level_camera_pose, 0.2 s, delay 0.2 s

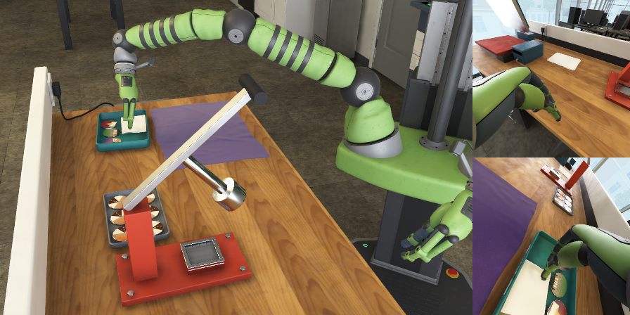R -337 708 1371, -11 99 2, 16 4 -99, 9, tips 17 23 147, 15 61 144, 6 33 81. L 326 616 685, -53 82 22, 39 0 92, 6, tips 17 -26 146, 15 -61 144, 6 -34 82. Camera 1634, 0 52 85, 100 0 0
R416677593489599502516504401009t500500500i500500500m500500500 L581654421447582522539500592006t500500500i500500500m500500500

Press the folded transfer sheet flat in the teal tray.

R417680606493600505520506402008t499498499m500500501 L581654421447582522539500592005t499506498
